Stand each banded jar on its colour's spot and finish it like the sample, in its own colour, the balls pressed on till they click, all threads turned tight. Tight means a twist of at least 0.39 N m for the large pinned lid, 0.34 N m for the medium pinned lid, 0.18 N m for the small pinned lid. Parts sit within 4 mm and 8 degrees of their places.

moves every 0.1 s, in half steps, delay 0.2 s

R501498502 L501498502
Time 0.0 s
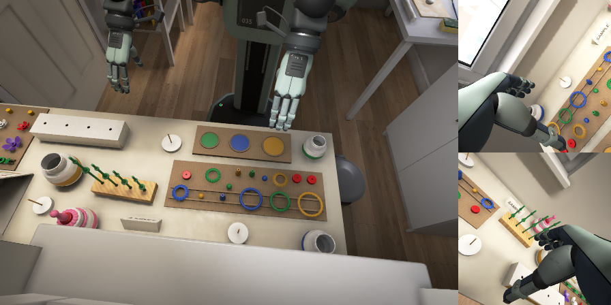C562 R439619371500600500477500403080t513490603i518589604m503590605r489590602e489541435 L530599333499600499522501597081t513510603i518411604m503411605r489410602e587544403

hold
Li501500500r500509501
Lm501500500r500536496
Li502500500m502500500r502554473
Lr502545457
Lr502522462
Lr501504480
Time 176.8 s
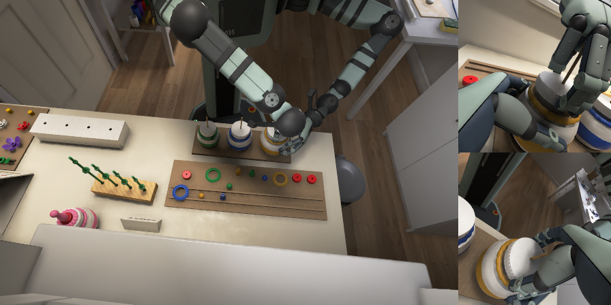C562 R544654353499600500535501594063t513501605i520578606m505577605r492534554e483579369 L547665352405532491492502600081t513513602i518415606m504414605r490414603e627615427

R498500502500584500500r500500498
R497500503498602500500r500500498e404492481
R497500503498604500500r500500498
R500500502498602500500
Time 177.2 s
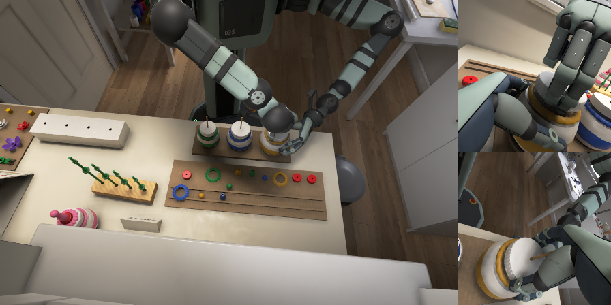C562 R544654353499600500571501570062t512502605i520577605m505577605r492534551e474577367 L547665352405532492492502600081t513513602i517416606m503415606r490414603e627615427

R500500502500604500500t503519500r500500498
R500502502500604500500
R500502502498604500500
R500502502498604502500t504519500r499501499e542476515
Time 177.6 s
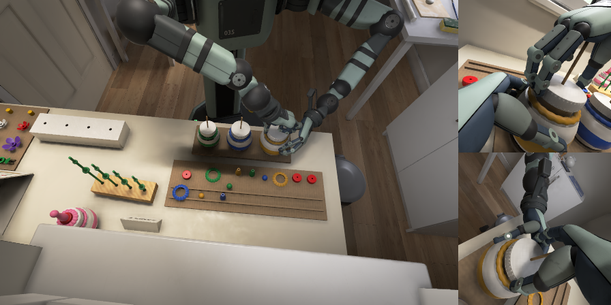C562 R544654354499600501600501499062t511502605i520577605m505577605r492534549e458575366 L547665352405532492492502600081t513513602i517416606m503415606r490414603e627615427

R500502502500604502500
R500502502498606502500
R500502502498604502500
R500500502498604502500r500501499
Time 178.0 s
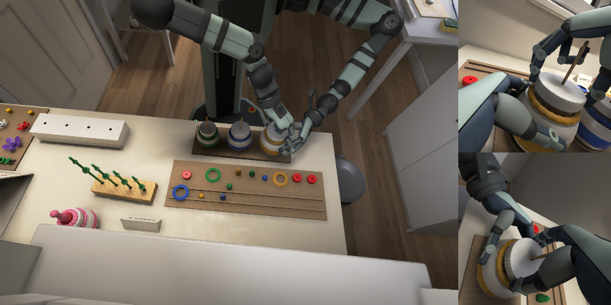C562 R544654353500600501569501428062t512502605i520577605m505577605r491535548e466569370 L547665352405532492492502600081t513513602i517416606m503415606r489414603e627615427

R500500502498598502500
R500500502498562502500
R500500502500522500500
hold
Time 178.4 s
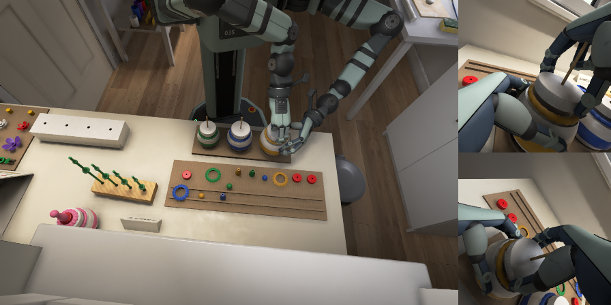C562 R544654354500600499504499400062t512502605i520577605m505577605r491536547e490567379 L547665352405531492492502600081t513513602i517416606m503414606r489414603e627615427

hold
Rt503514500i499493500m500493500
R500500502500498502500t501505500i500498500m500498500
R500500502500496502500t500499500i500501500m500501500
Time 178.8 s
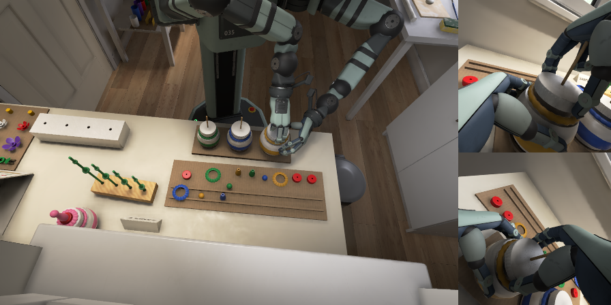C562 R544654353500600500499500400062t512502605i520577605m505577605r491536547e492568380 L547665352406532491492502600081t513513602i517416606m503414606r489414603e627615427

R498500502500494500500
R498500502500490500500t500499500i500501500 Lt500450500i499521502r502506501
R498498502500482500500t500499500m500501500
R500500502502452498500t500497500i500503500m500503500
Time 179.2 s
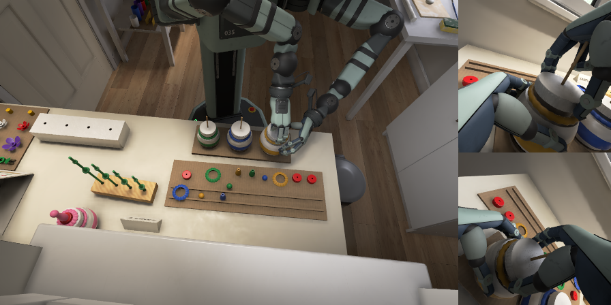C562 R544654353499600500503500400066t512500605i520579605m505578605r491536547e492568380 L547665352406532491491502600081t513513602i517416606m503414606r489414603e627615427

R500500500502420498500t500495500i500506500m501507500r500499502 L500500500
R498498500500406498500i500505500m501505500r500499504
R498498500500402498500t501498500i500502500r500499504 L500500500
R498500500502402500500r500499505
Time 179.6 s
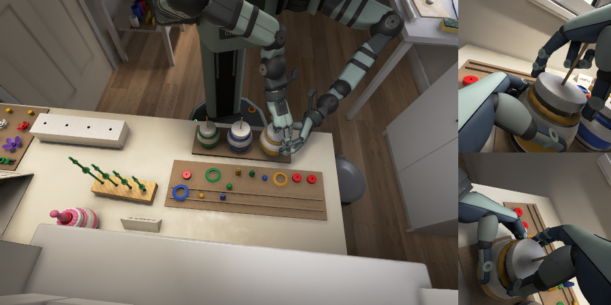C562 R544654354499600500546501411075t512496605i520583605m505583605r491536548e482566376 L547665352405531491492502600081t513513602i517415606m503415606r490414603e627615427

R500500502502402500500r500499504
R500498502500402498500r500499504
R498498500500404498500
R498498500502404498500e500530484
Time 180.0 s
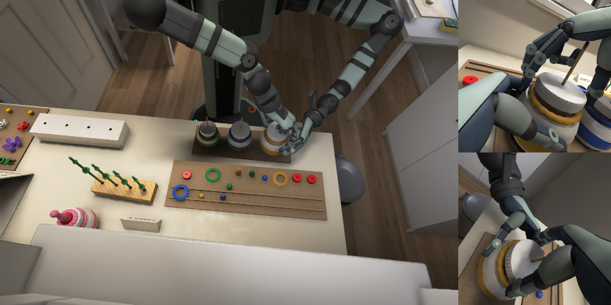C562 R544654354498600500594502466077t513495605i520584605m506584605r491534554e463569369 L547665352405532491492502600081t513513602i518415606m503415606r490414603e627615427

R498500500502402498500
R498500500500402498500
R498498502500404500500
R498498502502404500500
